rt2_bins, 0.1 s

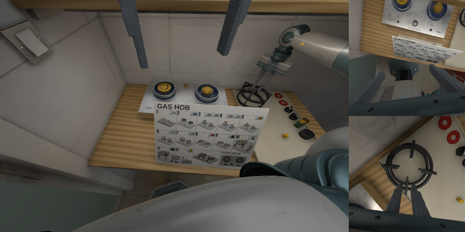R 511 -631 141, 0 0 -100, -90 -43 0, 23. L 310 -95 495, -1 -1 -100, 0 -100 1, 128. Base. Camera 125 -24 583, 58 -16 -80, -27 -96 0

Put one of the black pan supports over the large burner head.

0 128 127 120 128 128 128 209 128 128 128 128 128 128 0 128 128 128
